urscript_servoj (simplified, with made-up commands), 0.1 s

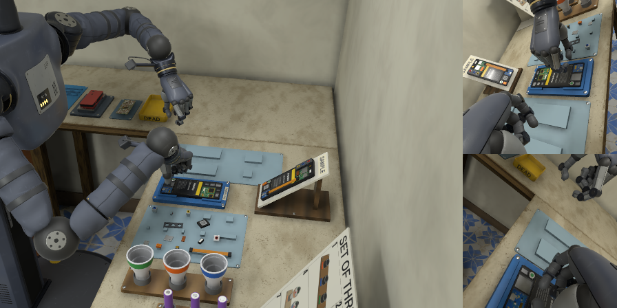R joints 36 20 -40 108 64 -86 -31, 441 -6 850, 0 3 -100, 4 100 3, 4, tips 18 33 107, 18 61 108, 7 44 74, -10 41 65, -21 38 59. L joints 60 72 -65 135 73 -58 15, 404 188 922, 0 0 -100, -67 74 0, 23, tips 16 -20 107, 17 -73 108, 6 -43 74, -10 -40 66, -22 -39 59. Torso joints 651. Base. Camera 714 -1049 1644, -9 83 -55, 99 13 3
right: servoj([0.6220, 0.3519, -0.7015, 1.8791, 1.1212, -1.5050, -0.5496])
right: rq_move(243)
right: set_thumb([0.018, 0.033, 0.107])
right: set_index([0.018, 0.061, 0.108])
right: set_middle([0.007, 0.044, 0.074])
right: set_ring([-0.010, 0.041, 0.065])
right: set_little([-0.021, 0.038, 0.059])
left: servoj([1.0522, 1.2639, -1.1335, 2.3589, 1.2667, -1.0067, 0.2566])
left: rq_move(194)
left: set_thumb([0.016, -0.020, 0.107])
left: set_index([0.017, -0.073, 0.108])
left: set_middle([0.006, -0.043, 0.074])
left: set_ring([-0.010, -0.040, 0.066])
left: set_little([-0.022, -0.039, 0.059])
set_torso([0.651])
set_base([0.000, 0.000, 0.0000])

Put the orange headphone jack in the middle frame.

right: servoj([0.6052, 0.4740, -0.6259, 1.8983, 1.2304, -1.5311, -0.6413])
right: rq_move(244)
right: set_middle([0.007, 0.044, 0.073])
right: set_ring([-0.010, 0.040, 0.066])
right: set_little([-0.021, 0.039, 0.060])
left: servoj([1.0519, 1.2647, -1.1334, 2.3589, 1.2671, -1.0064, 0.2559])
left: set_thumb([0.016, -0.021, 0.107])
left: set_index([0.017, -0.073, 0.107])
left: set_little([-0.021, -0.039, 0.059])
set_base([0.000, 0.000, -0.0004])
